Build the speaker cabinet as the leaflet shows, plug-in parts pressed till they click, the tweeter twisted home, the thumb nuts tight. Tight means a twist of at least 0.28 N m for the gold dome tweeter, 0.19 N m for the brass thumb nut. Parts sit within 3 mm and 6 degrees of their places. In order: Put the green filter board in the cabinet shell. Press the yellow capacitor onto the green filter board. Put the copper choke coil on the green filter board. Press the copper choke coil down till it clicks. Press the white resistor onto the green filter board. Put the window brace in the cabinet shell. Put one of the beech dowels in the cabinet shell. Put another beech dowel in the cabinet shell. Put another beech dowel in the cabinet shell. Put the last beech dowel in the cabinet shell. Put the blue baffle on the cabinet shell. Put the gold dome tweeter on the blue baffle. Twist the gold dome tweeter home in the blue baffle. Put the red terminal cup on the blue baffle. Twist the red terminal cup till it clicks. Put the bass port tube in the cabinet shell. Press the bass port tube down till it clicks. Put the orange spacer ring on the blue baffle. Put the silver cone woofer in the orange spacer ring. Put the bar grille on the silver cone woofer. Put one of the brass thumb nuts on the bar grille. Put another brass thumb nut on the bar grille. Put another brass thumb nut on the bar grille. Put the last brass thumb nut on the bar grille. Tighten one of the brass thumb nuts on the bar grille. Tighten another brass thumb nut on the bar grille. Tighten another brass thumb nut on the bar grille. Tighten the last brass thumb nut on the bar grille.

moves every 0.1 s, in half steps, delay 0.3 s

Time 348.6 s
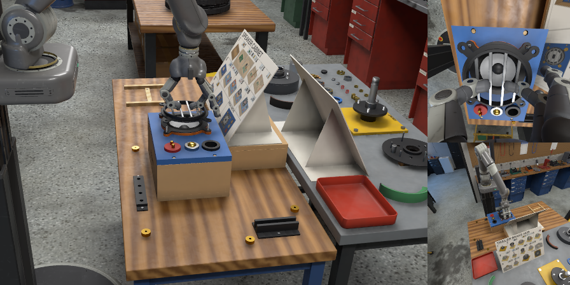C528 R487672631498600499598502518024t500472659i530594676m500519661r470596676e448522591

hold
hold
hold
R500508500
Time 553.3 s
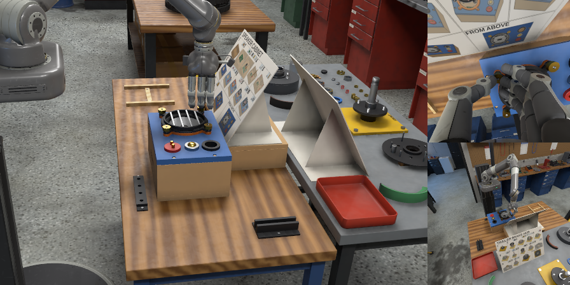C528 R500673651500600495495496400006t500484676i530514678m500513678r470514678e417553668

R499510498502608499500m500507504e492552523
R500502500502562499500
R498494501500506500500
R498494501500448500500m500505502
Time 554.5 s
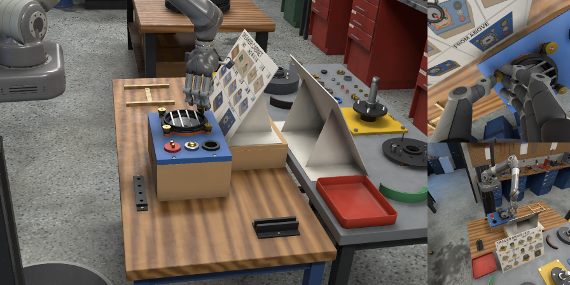C528 R499672651499600496473495404008t500484676i530514678m500515678r470514678e416553669

R498498501500386500500
R500500500500386500500
R499500498500386500500
R499500496500386500500
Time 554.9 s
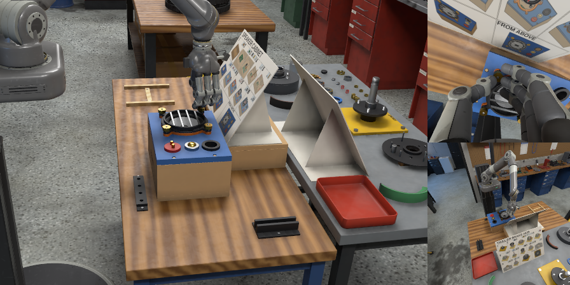C528 R499672651502600497558496418007t500484676i530514678m500514678r470514678e420542659

R499500498500386500500
R500500500500386500500
R502500499500388500500e528482448
R501498498502386499500
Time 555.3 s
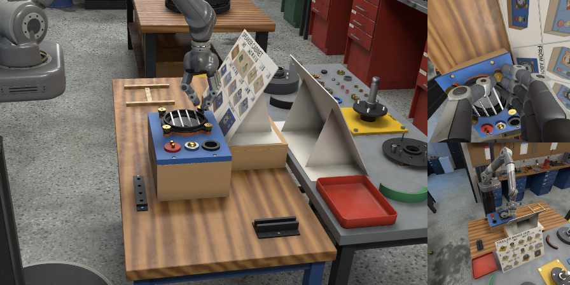C528 R499672651504600499598496482007t500484676i530514678m500514678r470514678e426534647

R499500498500386500500
R501500498500386500500e528496454
R502500499501386502500
R501500502500386500500
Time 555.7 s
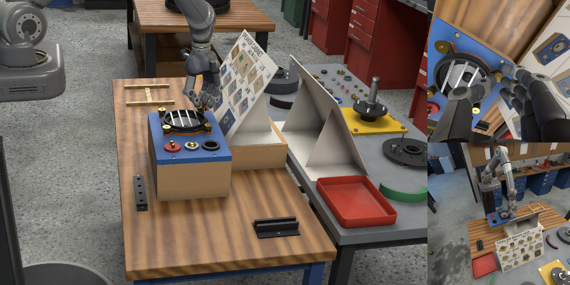C528 R499673651503600503569495572007t500484676i530514678m500514678r470514678e433529635

R502500499500386500500
R502500499500388500500
R500500500500386500500e522506468
R500500500500386500500
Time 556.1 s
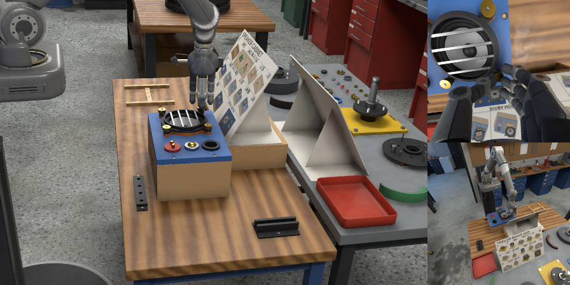C528 R499673651500600504487496599007t500484676i530514678m500514678r470514678e439529625

R501500502500394500500
R500500500500436500500
R500500500500480500500
hold
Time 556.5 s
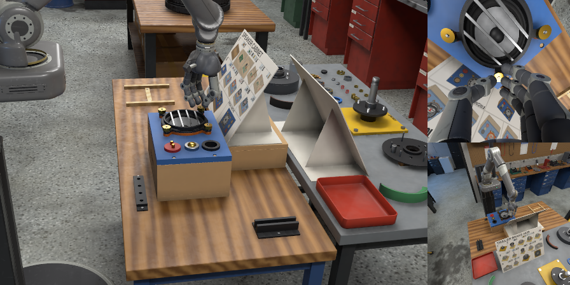C528 R499673651496600502416496553007t500484676i530514678m500514678r470514678e444530617

hold
R500508500
R500516500500508500500
R500512500500548500500
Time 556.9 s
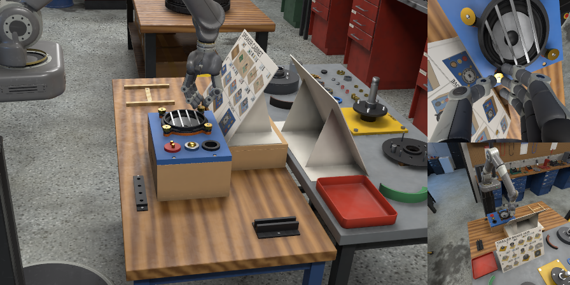C528 R500673651496600501404496527007t500484676i530514678m500514678r470514678e445531614

R500508500500594500500
R502508499500614500500e480496537
R501508498500616500500e477498542
R501508498500618500500e477498542
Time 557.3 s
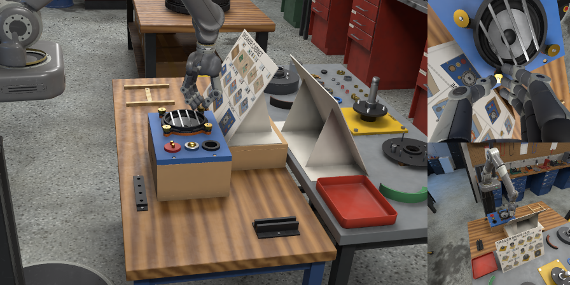C528 R499674651496600502409496542007t500484676i530514678m500513677r470514678e445531616

R501508498500618500500m500502502e476500545
R501508498498616501500
R499508498498618501500m500503502
R499508498498618501500m500503502
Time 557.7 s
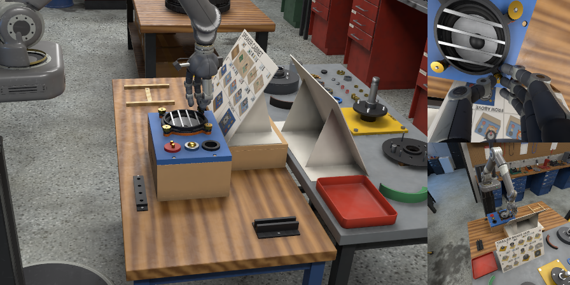C528 R499674651499600505474495596006t500484676i530514678m500513677r470514678e440530624

R499508498498616501500
R499508498498618501500
R499510498499618502500m500504503e469524564
R499510498501618502500e468530566
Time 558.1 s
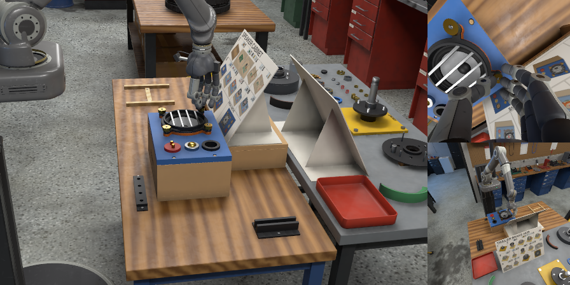C528 R499674651503600504559495581006t500484676i530514678m500513677r470514678e434530634

R498510499498618501500m500505503e470534566
R498510499499618502500m500506503e471538563
R498510499499616502500m500506503
R499510498499616502500
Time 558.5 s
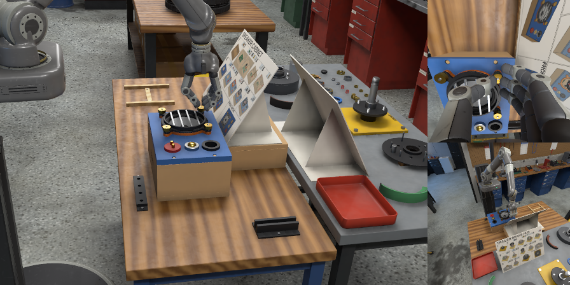C528 R500674651505600501600495505005t500484676i530514678m500512677r470514678e427534646

R499510498500618500500m500506503
R499510498500618500500
R500510500501618502500m500507503
R500510500501618502500e486560544
